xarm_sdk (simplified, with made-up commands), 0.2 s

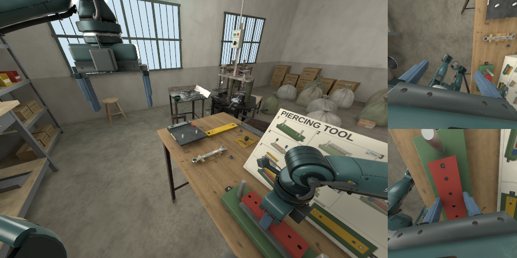R 337 -148 74, 1 0 -100, 69 -72 0, 50. L 369 257 361, 1 0 -100, 46 -89 0, 110. Base. Camera 117 21 473, 83 20 -53, 23 -97 0
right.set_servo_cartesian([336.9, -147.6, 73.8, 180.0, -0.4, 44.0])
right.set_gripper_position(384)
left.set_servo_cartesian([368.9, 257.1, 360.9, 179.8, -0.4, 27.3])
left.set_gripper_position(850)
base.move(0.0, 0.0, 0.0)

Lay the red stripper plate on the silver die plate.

right.set_gripper_position(308)
left.set_servo_cartesian([368.6, 257.3, 360.8, 179.8, -0.4, 27.3])
base.move(-0.3, -0.1, 0.0)
